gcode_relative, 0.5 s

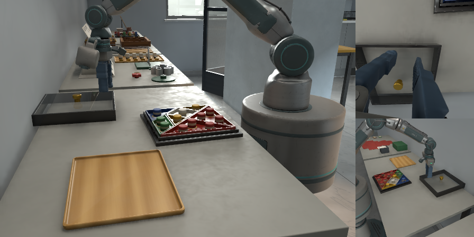R 583 -328 97, 1 3 -100, 48 88 3, 42. Base. Camera 819 847 394, -39 -86 -33, -91 41 0

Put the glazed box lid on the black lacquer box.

G91 G1 X85.1 Y-52.5 Z-2.0 A-1.5 B1.0 C2.9 S42.1
